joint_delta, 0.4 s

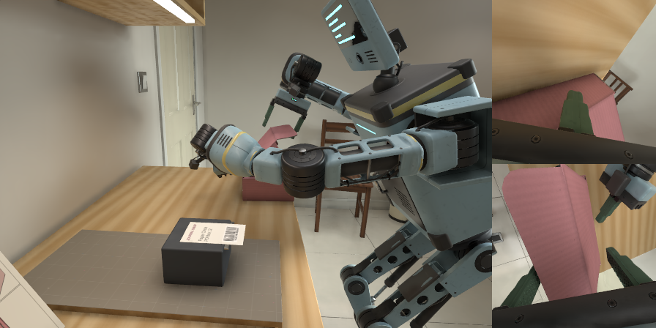R joints 143 27 -82 121 94 -96 2, 433 -70 1055, 38 1 -92, 92 3 38, 93. L joints 108 10 -70 55 117 -81 41, 585 -41 914, -31 -69 -65, 14 -71 69, 0. Torso joints 355. Base. Camera 503 926 1228, 4 -96 -29, -100 -4 1

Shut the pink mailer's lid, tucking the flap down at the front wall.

R542467546323640423392493
